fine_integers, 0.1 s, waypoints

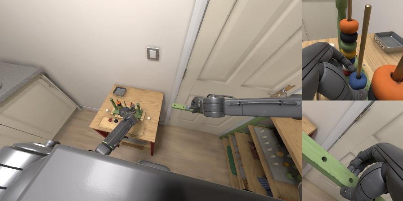R 459 -154 1097, 0 0 -100, 100 -2 0, 23, tips 12 22 104, 19 57 105, 5 58 105, -8 36 47, -18 35 43. L 497 297 878, 68 0 -73, 0 -100 0, 22, tips 12 -15 104, 12 -64 105, 6 -36 57, -9 -35 49, -18 -34 45. Base. Head 12 54. Camera 125 15 1581, 57 12 -81, 21 -98 0
45889,-15363,109674,-22382,-22041,-31,2327,1188,2151,10427,1908,5722,10491,527,5752,10508,-822,3635,4684,-1822,3498,4255,49662,29699,87775,-29203,21,-11496,2228,1249,-1498,10420,1237,-6351,10549,574,-3623,5675,-859,-3472,4913,-1842,-3371,4513,0,0,0,2098,9437

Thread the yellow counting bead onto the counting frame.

45894,-15335,109691,-22219,-22187,-5,841,1267,3638,10033,1840,4922,10290,529,5045,10274,-829,3650,4659,-1759,3407,4333,48937,29704,87813,-29253,-5,-11581,2213,1255,-1543,10422,1243,-6345,10549,523,-3627,6110,-863,-3411,5336,-1834,-3375,4820,5,27,1,2039,9407
